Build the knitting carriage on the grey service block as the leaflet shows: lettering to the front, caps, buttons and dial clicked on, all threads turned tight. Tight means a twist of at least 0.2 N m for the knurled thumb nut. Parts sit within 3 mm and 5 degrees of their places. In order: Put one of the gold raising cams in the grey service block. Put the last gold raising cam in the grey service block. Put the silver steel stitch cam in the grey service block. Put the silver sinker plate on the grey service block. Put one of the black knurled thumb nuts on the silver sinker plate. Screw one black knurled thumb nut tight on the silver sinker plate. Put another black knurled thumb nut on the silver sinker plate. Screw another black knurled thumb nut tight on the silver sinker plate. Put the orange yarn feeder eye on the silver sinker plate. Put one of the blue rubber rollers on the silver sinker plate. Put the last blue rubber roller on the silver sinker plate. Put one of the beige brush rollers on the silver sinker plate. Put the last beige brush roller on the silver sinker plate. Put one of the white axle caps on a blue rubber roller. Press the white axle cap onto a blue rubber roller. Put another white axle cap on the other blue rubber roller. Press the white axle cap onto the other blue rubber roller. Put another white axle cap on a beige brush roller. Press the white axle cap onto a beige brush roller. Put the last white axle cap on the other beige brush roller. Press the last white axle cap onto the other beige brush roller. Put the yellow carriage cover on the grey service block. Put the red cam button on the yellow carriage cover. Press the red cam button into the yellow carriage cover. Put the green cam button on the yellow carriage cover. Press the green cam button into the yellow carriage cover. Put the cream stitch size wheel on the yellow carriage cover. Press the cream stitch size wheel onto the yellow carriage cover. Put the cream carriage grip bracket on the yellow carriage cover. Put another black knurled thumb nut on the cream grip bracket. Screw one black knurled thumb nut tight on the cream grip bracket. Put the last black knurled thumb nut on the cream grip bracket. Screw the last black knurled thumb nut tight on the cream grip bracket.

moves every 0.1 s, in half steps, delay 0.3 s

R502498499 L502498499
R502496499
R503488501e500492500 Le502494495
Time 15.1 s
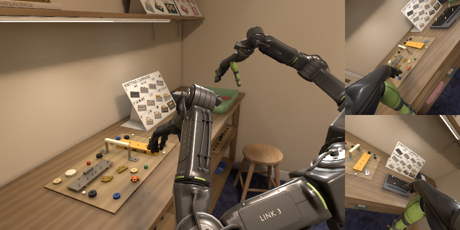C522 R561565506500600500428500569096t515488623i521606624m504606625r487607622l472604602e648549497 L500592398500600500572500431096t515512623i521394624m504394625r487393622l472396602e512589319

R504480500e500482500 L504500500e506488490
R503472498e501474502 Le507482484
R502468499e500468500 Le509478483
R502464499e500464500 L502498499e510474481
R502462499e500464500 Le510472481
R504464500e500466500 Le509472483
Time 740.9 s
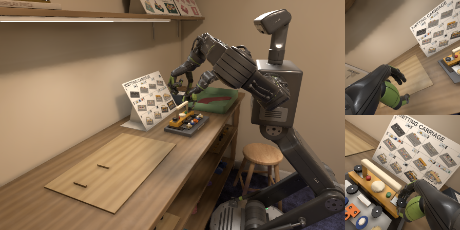C522 R524626590493598481407500536020t515530624i524564625m506566625r490540560l479540554e611571637 L509568485500600500596500472031t515477624i524431625m506430625r490460566l479461560e542530402

R503498498499596498500t501506499i499497499m500497499r499501499l500501499e398522452
R503496498502562499500t501507498m500496498
R503496498502524499500t501511497i499496499m500495498r499502499
Rt501509498m500496498
Rt500506498i500497499
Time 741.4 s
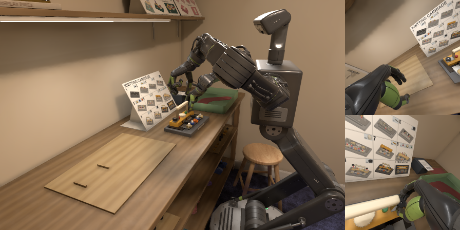C522 R523626590479598493471500596020t515529624i524564625m506565625r490541557l479541552e588577629 L509568485501600500596499472031t515477624i524431625m506430625r490460566l479461560e542530402

Rt500505499m500497499
R503496501t500502500i500499500m500499500
Rt500499500i500501500m500501500
Rt500497500i499503500m500503500
Ri499503500m500503500
hold
R502500499500496500500t500499500i500501500r500499502l500499502
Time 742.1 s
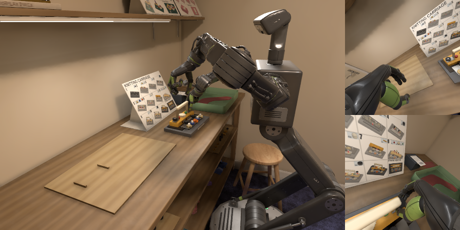C522 R523626590479598496481500598022t515528624i524565625m506566625r490543556l478541551e584577627 L509568485500600500596500472031t515477624i524431625m506430625r490460566l479461560e542530402

R501500502500462500500t500499500i500501500r500497503
R502500503500424500500r500498506l501498505
R502498503500404500500t500499500r500500504l501499503
R503498501500398500500t500499500r500500503e603474537
R501498502501398502500r500500502l500500502
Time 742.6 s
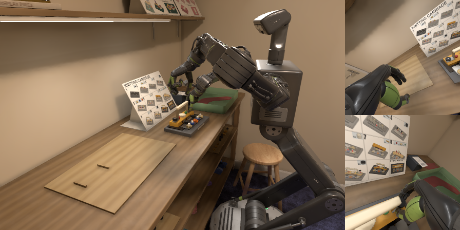C522 R523626590480598494470500595028t515526624i523568625m506569625r490541558l478541553e588577629 L509568485501600500596499472031t515477624i524431625m506430625r490460566l479461560e542530402

R498496501501400502500r500500502e574470518
R498496501499412503500r500500502
R498496501499424503500r500500502l500500502
R498496501499434503500r500500502
R497496499499460503500r500500502
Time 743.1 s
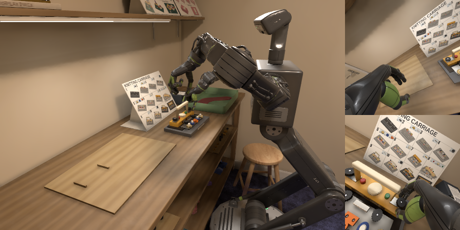C522 R524626590494598481406501534029t515525624i523569625m506569625r490540563l478539557e611570637 L509568485500600500596500472031t515477624i524431625m506430625r490460566l479461560e542530402

Rl501500501
R502498499500498500500
hold
hold
Rt500504500i501496500m500495500
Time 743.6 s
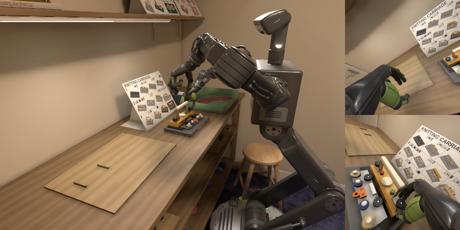C522 R523626590502598480401500488029t515525624i523569625m506569625r490540566l478539559e614568638 L509568485500600500596499472031t515477624i524431625m506430625r490460566l479461560e542530402

Rt501509498i500496499m500496499r500500499l500500499
Rt500504500i500496500m500496500r500499500l500499500
Rt501509498i499496499m500496499r500500499l500500499
Rt502520493i499490497m499490496r500500497l500500498
Rt503529488i498486495m499486493l501500497
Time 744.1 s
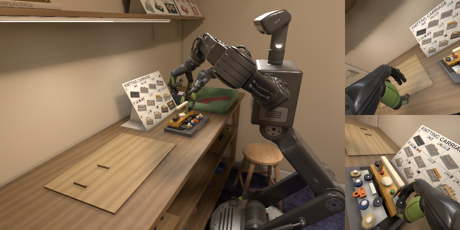C522 R523626590503598479401500488022t515528624i524566625m506566625r490540566l479539559e614568638 L509568485500600500596500472031t515477624i524431625m506430625r490460566l479461560e542530402

R502496499500504500500t502525490i499488496m499488494r500500497l501501497
R502496499500530500500t501518495i499492498m500491497r500500497
R504496500500556500500t500514496i499493498m500492497l501501498
R506496499500570500500t500513497i499495499m500494499r500500497l500500498
R503498498500580500500t500512497m500493498l500500498
R503496498498590501500m500492497r500501497l500500498
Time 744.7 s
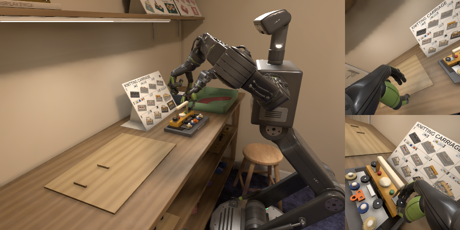C522 R524626590500598479400500503019t515530624i524564625m506565625r490540561l479540556e614568638 L509568485500600500596500472031t515477624i524431625m506430625r490460566l479461560e542530402

R503498498498596501500t502510497m500493497l500501498
R503498498500600500500t502508498i499495499m500494498r500501498l500501498e401520470
R503496498499600498500t501507498i499497499m500495498r500501498
R503496496499594498500t501507498l500501499
R503496498502558499500t501507498r500501499
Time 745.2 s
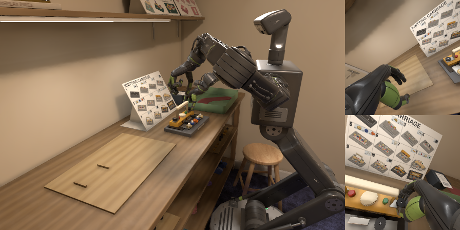C522 R523626590484598486433500574020t514530624i524564625m506566625r490541558l479541552e603573635 L509568485500600500596500472031t515477624i524431625m506430625r490460566l479461560e542530402

R503498498502522499500r499502499
Rt502509498i499496499
Rt502511497i499495499m500494498
R503496501t501509498i499496499m500495498
Rt500503500i500499500m500498500
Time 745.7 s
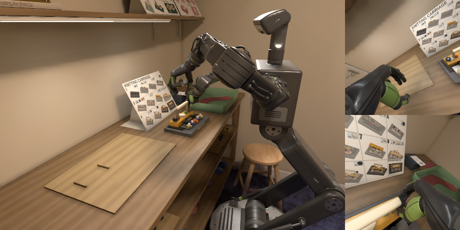C522 R523626590479598497481499598020t514529624i524564625m506566625r490543556l478542551e585578627 L509568485501600500596499472031t515477624i524431625m506430625r490460566l479461560e542530402

Rt500499500i500501500m500501500r500499500
Rt500497500i500503500m500504500
Ri500503500
Rm500502500
Rt500498500r500499502l500499501
Ri500501500r501497503l500500503
R502500499500492500500r500499506l500499503
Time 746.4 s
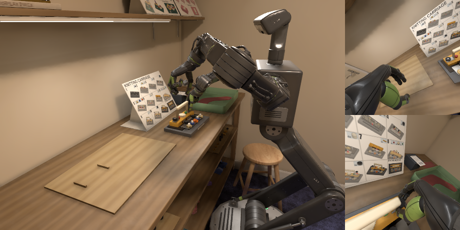C522 R524626590479598496481500598026t515527624i524567625m506569625r490542556l478542551e584578627 L509568485500600500596500472031t515477624i524431625m506430625r490460566l479461560e542530402

R501500502500458500500i500501500l501498506e538480522
R502498503500422500500r500500503
R504496503500404500500r500500502l500500503
R504498503500398500500r500500502l500500502
R501498502501398502500r500500502
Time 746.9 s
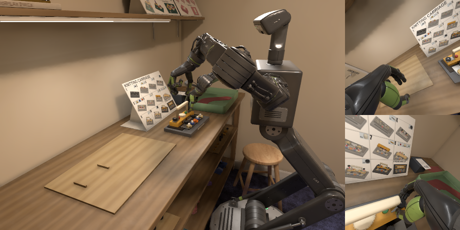C522 R523626590481598492461500592029t514525624i524569625m506569625r490541562l478540556e588576629 L509568485501600500596499472031t515477624i524431625m506430625r490460566l479461560e542530402

R498498501501402502500r500500502e568472515
R497498499498412501500r500500502
R497496499498426501500l501500501
R498496501499436503500
R498494501499462503500
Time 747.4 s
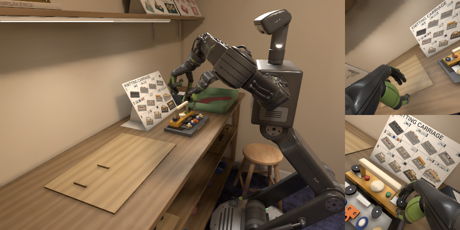C522 R524626590496598481403501525029t514525624i524569625m506569625r490540565l478539559e611570637 L509568485500600500596500472031t515477624i524431625m506430625r490460566l479461560e542530402

R500496500499488503500
hold
hold
Rt501502500i500498500m500498500
Rt501511498i499494499m500495499r500500499l500500499
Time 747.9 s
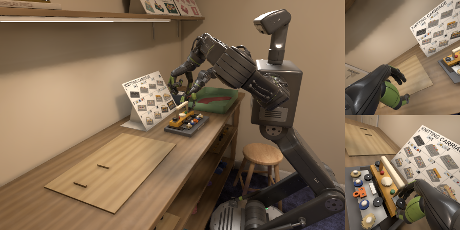C522 R523626590502598479401500488029t514525624i524569625m506569625r490540566l479539560e614568638 L509568485501600500596499472031t515477624i524431625m506430625r490460566l479461560e542530402

Rt500504500i500496500m500496500r500500501l500499500
Rt501514496i499493498m500493497r500500499l500500499
Rt503525491i498489497m499488495r500500497l500500497
Rt503529488i498487495m499486494l501500497
R502496499500506500500t503526490i498489496m499488495r500500497l501500497
R502498499500532500500t502525491i499488497r500500497l501501498
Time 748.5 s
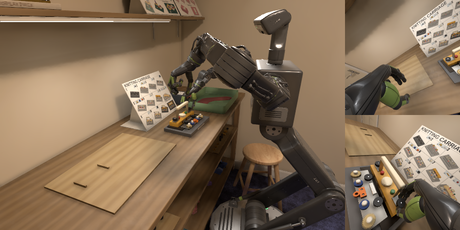C522 R523626590502598479401500488021t515529624i524565625m506566625r490540566l479539560e614568638 L509568485500600500596500472031t515477624i524431625m506430625r490460566l479461560e542530402

R503498498500558500500t502522492i499489497m500489496l501500498
R503498498499572498500t502518494i499492498m501491497r500500497l500500498
R503498498499582498500t502514496i499493498m501493498l500500498
R503498498500590500500t502511497i499495498m500494498r500501497l500500498
R503498498498594501500t501509498i499496499m500495499l500501498e419516479
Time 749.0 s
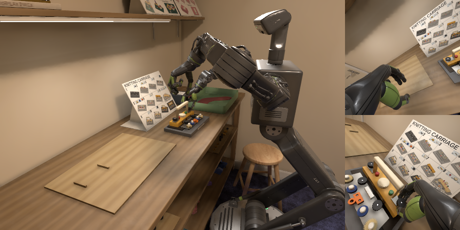C522 R524626590498598480401500511018t515531623i524564625m505565624r490540561l479540555e614568638 L509568485500600500596500472031t515477624i524431625m506430625r490460566l479461560e542530402

R503498498498598501500t501507498i499497499m500496499r500501498
R503498496500602500500l500501499
R503498496501592497500t501507498i499497499r499501499l500501499
R503498498501554497500
Rt502509498m499495498r500501499l500501499
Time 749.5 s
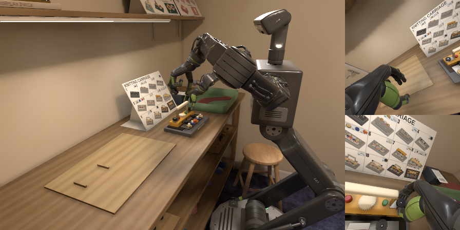C522 R523626590483598487441500581020t515530624i524564625m507566625r490541558l479540552e598573634 L509568485500600500596500472031t515477624i524431625m506430625r490460566l479461560e542530402

R503498501500504500500t502511497i499496499m499494498r500501499
Ri499495499
Rt501512497i499494499m500493498
Rt501509498i499496499m500496499
Rt500503500i500499500m500499500
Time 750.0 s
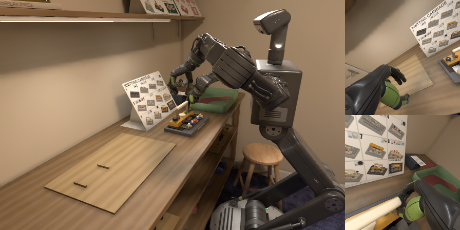C522 R523626590479598496481500598020t515530624i524564625m506565625r490542556l478542551e584577627 L509568485500600500596500472031t515477624i524431625m506430625r490460566l479461560e542530402

Rt500499500i500502500m500502500
Rt500497500i500504500m500504500
hold
R503498501m500502500
Rt500498500r500499502l500499501e497490499
Rr500497503l501497503
R502498499500490500500t500498500i500501500r500498506l500499504
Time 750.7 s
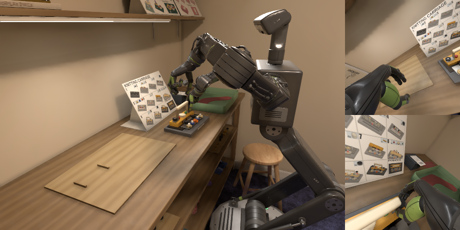C522 R523626590479598496481500598026t515527624i523568625m506569625r490542556l478542551e584577627 L509568485500600500596500472031t515477624i524431625m506430625r490460566l479461560e542530402

R503498501500454500500l500499503
R502498503500418500500r500500503l500501504
R502498503500402500500r500500502l501499504
R501498502500400500500r500500502l501499504
R500498500501400502500r500500502e589476524
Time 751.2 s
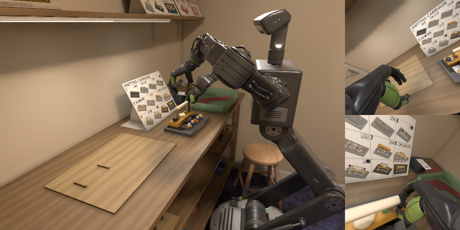C522 R523626590481598492459500591029t515525624i523569625m506569625r490540562l478540555e588575630 L509568485501600500596499472031t515477624i524431625m506430625r490460566l479461560e542530402

R500498500501404502500r500500502
R498496501499416503500r500500502e541476507
R498496501498426501500
R497494502499436503500
R498496501499462503500
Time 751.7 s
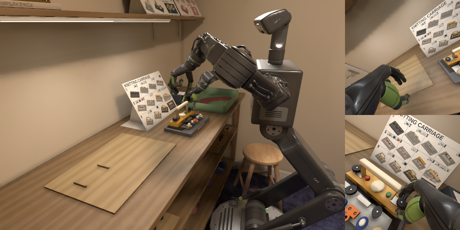C522 R524627590496598481403501525029t515525624i523569625m506569625r490540565l479539559e612569637 L509568485500600500596500472031t515477624i524431625m506430625r490460566l479461560e542529402

R500498500
hold
hold
Rt500504500i500496500m500495500
hold
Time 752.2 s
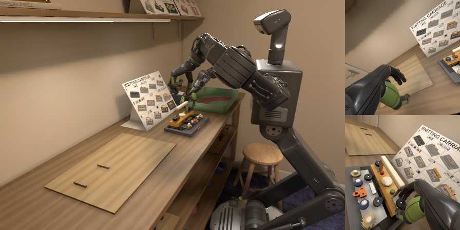C522 R523626590503598479401500488029t515525624i523569625m506569625r490540566l479539559e614567638 L509568485500600500596500472031t515477624i524431625m506430625r490460566l479461560e542530402

Rt500504500i500496500
Rt501509498i500496499m500496498r500501499l500500499
Rt502516495i499493498m500493497r500500497l500500497
Rt501513496i499495498m500494497l501500497
R502496499500506500500t501513496i499495498r500500497
R503498498500532500500t501511497r500500497l501501497
R503498498500558500500
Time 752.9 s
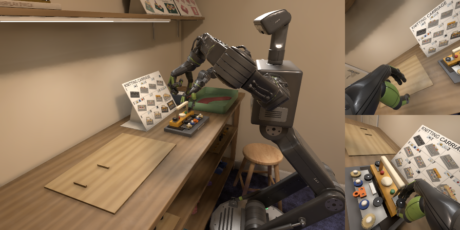C522 R523626590503598479401500488020t515529624i524564625m506565625r490540565l479539558e614567638 L509568485500600500596500472031t515477624i524431625m506430625r490460566l479461560e542530402

R505496497500572500500t501513497i499494499m500493498r500500497
R505496497500582500500t502516495i499492498m500491497r500501497l500500498
R503496496498590501500t502517494i499491497m500490496l500500498
R503496496498596501500t502516495i499491497r500501498
R503496496500598500500t502514496i499493498m499491497r500501498l500501499
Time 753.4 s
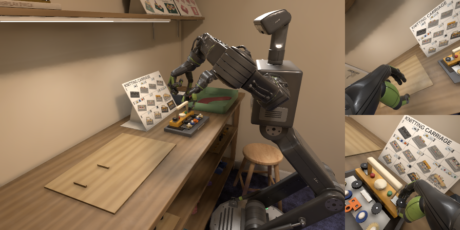C522 R524626590496598480403501524019t515530623i523565625m506565625r490540560l479540554e613568638 L509568485500600500596500472031t515477624i524431625m506430625r490460566l479461560e542530402

R503496496500600500500t502513496m499492497l500501499e392518457
R503496496500592500500t502512496i499494498m499493497r499501499
R501496497502556499500t502512497i499495499m500494498r499501499l500501499
R502496499t501511497i499496499m500495498
R503496501499502498500t502511497r500501499
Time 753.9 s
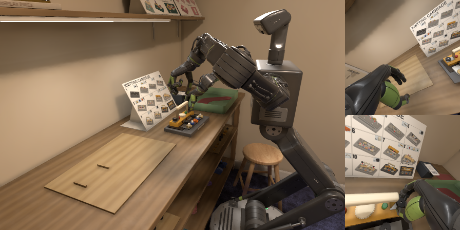C522 R523626590480598491457500590019t515530624i524564625m506564625r490541557l479541552e592574631 L509568485500600500596499472031t515477624i524431625m506430625r490460566l479461560e542530402

hold
Rt502510497
Rt501507498i499497499m500496499
Rt500502500i500499500m500499500
Rt500499500i500501500m500501500
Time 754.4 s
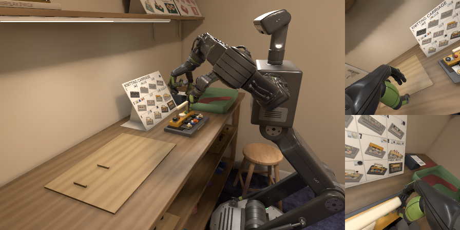C522 R523626590479598496481500598019t515530624i524564625m506565625r490542556l478542551e584576628 L509568485500600500596500472031t515477624i524431625m506430625r490460566l479461560e542530402

Rt500497500i500504500m500503500
Ri500503500
Rm500502500
R502498499500490500500t500498500r500498502l500499502
R501500502500454500500i500501500m500501500r500499504l500499503
R502500503500420500500r500497505l501497504
R504498503501404502500r500499506l501499505e601476542
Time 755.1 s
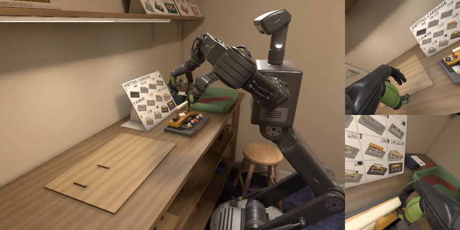C522 R523626590480598496480500598026t515526624i524568625m506568625r490543556l478542551e584576628 L509568485500600500596500472031t515477624i524431625m506430625r490460566l479461560e542530402

R503496501501400502500
R501496502501400502500r500501503l500500503
R498498501500406500500r500500502e569476517
R498498501500414500500i500501500r500500502l500500502
R497496499499424503500r500500502
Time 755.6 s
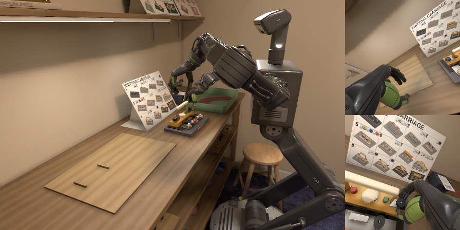C522 R524626590489598483417501556028t515525624i524569625m506569625r490540563l479540557e604571636 L509568485500600500596500472031t515477624i524431625m506430625r490460566l479461560e542530402

R497496499499438503500
R498496501499464503500
hold
hold
Rm500499500
